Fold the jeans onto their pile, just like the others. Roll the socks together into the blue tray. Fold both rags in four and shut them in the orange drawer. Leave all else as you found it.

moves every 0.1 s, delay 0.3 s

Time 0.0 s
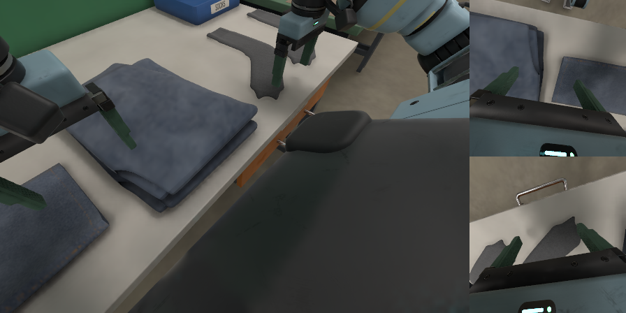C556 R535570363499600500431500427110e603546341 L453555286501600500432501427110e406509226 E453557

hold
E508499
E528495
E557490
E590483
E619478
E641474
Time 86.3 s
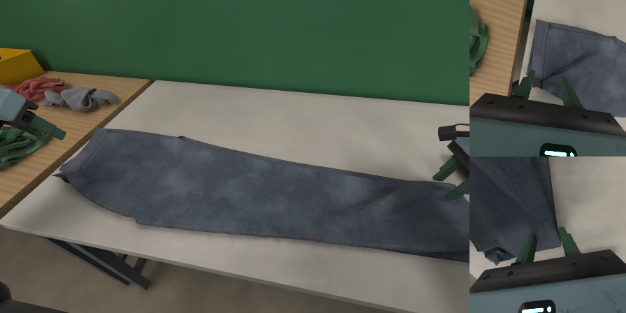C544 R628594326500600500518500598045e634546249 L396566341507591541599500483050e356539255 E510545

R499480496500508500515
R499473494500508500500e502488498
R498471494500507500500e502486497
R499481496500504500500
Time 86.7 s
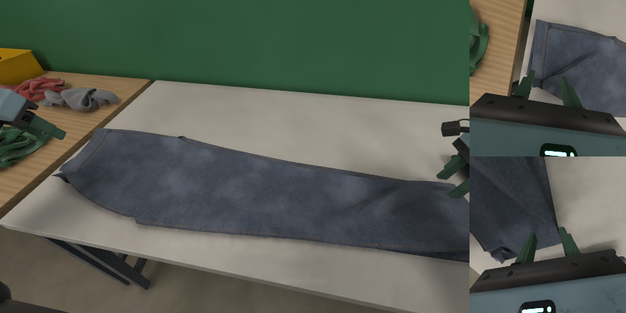C544 R628589325500600500527500596045e635545248 L396566341507591541599500483050e356539255 E510545

R500493498
R500499500
L500500500
hold
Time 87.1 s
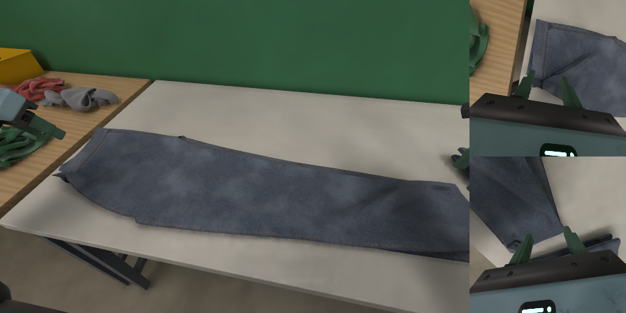C544 R628580323501600500534500594060e635541247 L396566341507591541599500483050e357539255 E510545

hold
B501502500
B502507500
B504514500
B507521500
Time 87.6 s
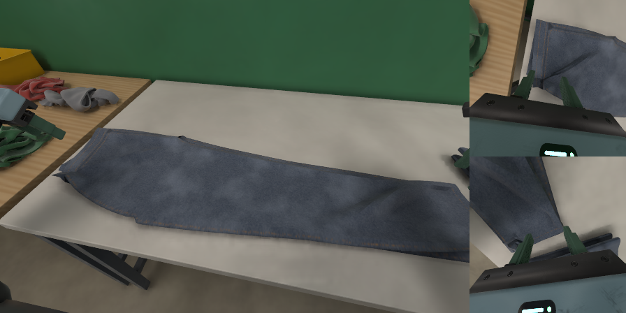C544 R627580323500600500534500594060e635541247 L396566341507591541599500483050e356539255 E510545

B509527500
B510531500
B510533500
B510533500
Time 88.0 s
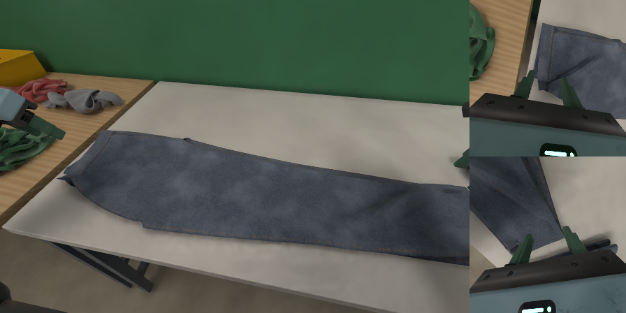C544 R627580323500600500534500594060e635541247 L396566341507591541599500483050e356539255 E510545

B510532500
B509529500
B508524500
B506518500
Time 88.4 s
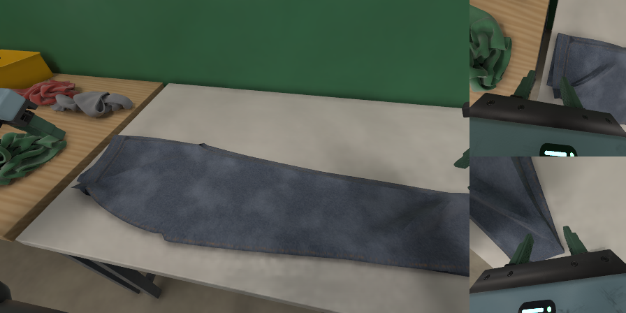C544 R628580323501600500534500594060e635541247 L396566341507591541599500483050e357539255 E510545

B504511500
hold
hold
R502501498500501500500 B500500500
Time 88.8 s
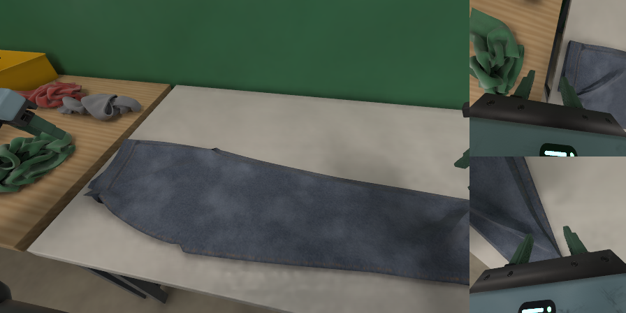C544 R628580322501600500534500594060e636541247 L396566341507591541598500483050e357539255 E510545

R506501494500507501500
R510502490500514502500
R514503487501517503500
R515504486501517503500
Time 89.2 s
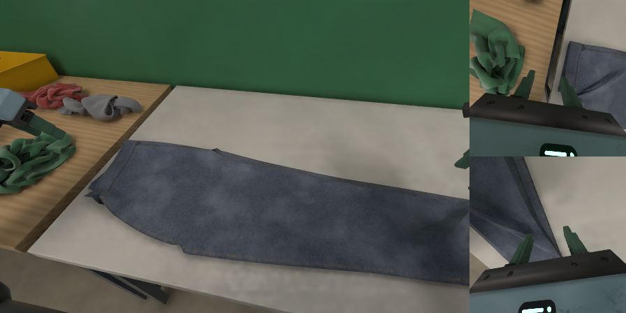C544 R628580322500600500538500592060e636541246 L396566341507591541599500483050e356539255 E510545

R515503487501517503500
R514503488500517503500
R514503487500517502500
R514503487501517502500
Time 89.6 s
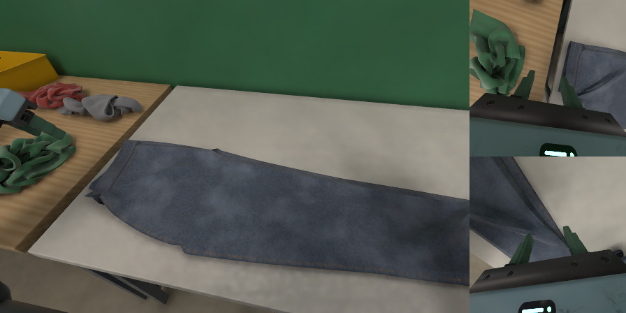C544 R635581316496600502560501580060e639542239 L396566341507591541599500483050e356539255 E510545

R514503487501517503500
R515503487501517503500
R515503487501517503500
R514503487500517503500
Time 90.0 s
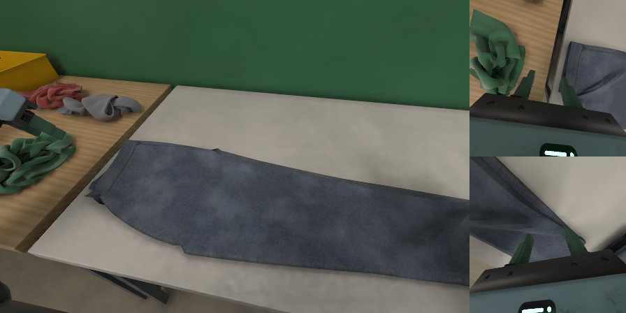C544 R641583311492600504578503562060e641542232 L396566341507591541599500483050e356539255 E510545

R514503487500517502500
R515503487501517502500
R515503487501517503500
R515503487500516503500
